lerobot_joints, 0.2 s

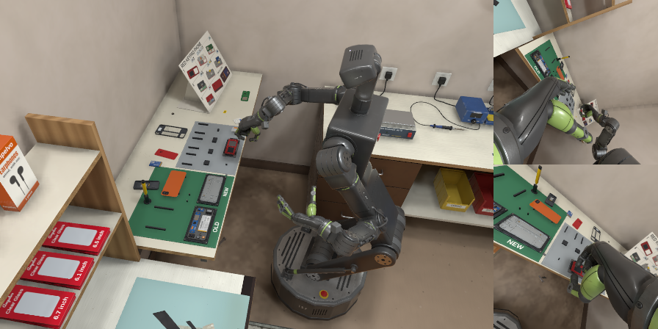R joints 71 8 -69 111 39 -106 71, 431 61 161, 1 0 -100, 98 20 1, 7, tips 17 31 107, 18 63 107, 6 43 75, -10 40 66, -22 39 60. L joints -37 -8 97 135 137 -88 57, 118 347 266, 57 -77 28, -81 -49 32, 96, tips 15 12 123, 21 -106 124, 4 -106 125, -13 -107 122, -28 -104 102. Torso joints 413. Base. Camera -53 1158 1193, 29 -65 -70, -91 -42 2
{"right_j1.pos": 70.9, "right_j2.pos": 8.1, "right_j3.pos": -68.6, "right_j4.pos": 110.6, "right_j5.pos": 38.7, "right_j6.pos": -105.6, "right_j7.pos": 71.4, "right_grip.pos": 7, "right_thumb_x.pos": 17.5, "right_thumb_y.pos": 31.0, "right_thumb_z.pos": 106.6, "right_index_x.pos": 18.0, "right_index_y.pos": 62.9, "right_index_z.pos": 107.5, "right_middle_x.pos": 6.4, "right_middle_y.pos": 43.4, "right_middle_z.pos": 74.6, "right_ring_x.pos": -10.2, "right_ring_y.pos": 39.9, "right_ring_z.pos": 65.8, "right_little_x.pos": -21.8, "right_little_y.pos": 38.9, "right_little_z.pos": 59.9, "left_j1.pos": -37.0, "left_j2.pos": -7.7, "left_j3.pos": 97.4, "left_j4.pos": 134.7, "left_j5.pos": 137.2, "left_j6.pos": -88.3, "left_j7.pos": 57.3, "left_grip.pos": 100, "left_thumb_x.pos": 15.0, "left_thumb_y.pos": 12.0, "left_thumb_z.pos": 123.1, "left_index_x.pos": 21.1, "left_index_y.pos": -105.7, "left_index_z.pos": 124.2, "left_middle_x.pos": 4.0, "left_middle_y.pos": -106.2, "left_middle_z.pos": 125.3, "left_ring_x.pos": -12.5, "left_ring_y.pos": -106.9, "left_ring_z.pos": 121.5, "left_little_x.pos": -28.2, "left_little_y.pos": -104.4, "left_little_z.pos": 102.2, "t1.pos": 413.0, "forward.pos": 0.0, "left.pos": 0.0, "turn_left.pos": 0.0}

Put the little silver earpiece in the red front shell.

{"right_j1.pos": 75.9, "right_j2.pos": 2.4, "right_j3.pos": -76.3, "right_j4.pos": 97.7, "right_j5.pos": 40.3, "right_j6.pos": -96.7, "right_j7.pos": 74.4, "right_grip.pos": 7, "right_thumb_x.pos": 17.6, "right_thumb_y.pos": 31.1, "right_thumb_z.pos": 106.4, "right_index_x.pos": 18.0, "right_index_y.pos": 63.0, "right_index_z.pos": 107.4, "right_middle_x.pos": 6.3, "right_middle_y.pos": 43.5, "right_middle_z.pos": 74.7, "right_ring_x.pos": -9.8, "right_ring_y.pos": 39.7, "right_ring_z.pos": 65.7, "right_little_x.pos": -21.5, "right_little_y.pos": 39.0, "right_little_z.pos": 60.0, "left_j1.pos": -36.9, "left_j2.pos": -7.8, "left_j3.pos": 97.4, "left_j4.pos": 134.7, "left_j5.pos": 137.1, "left_j6.pos": -88.3, "left_j7.pos": 57.2, "left_grip.pos": 100, "left_thumb_x.pos": 15.0, "left_thumb_y.pos": 11.9, "left_thumb_z.pos": 123.1, "left_index_x.pos": 21.1, "left_index_y.pos": -105.6, "left_index_z.pos": 124.2, "left_middle_x.pos": 4.0, "left_middle_y.pos": -106.2, "left_middle_z.pos": 125.3, "left_ring_x.pos": -12.6, "left_ring_y.pos": -106.9, "left_ring_z.pos": 121.5, "left_little_x.pos": -28.2, "left_little_y.pos": -104.4, "left_little_z.pos": 102.2, "t1.pos": 413.7, "forward.pos": 0.0, "left.pos": 0.1, "turn_left.pos": 0.0}
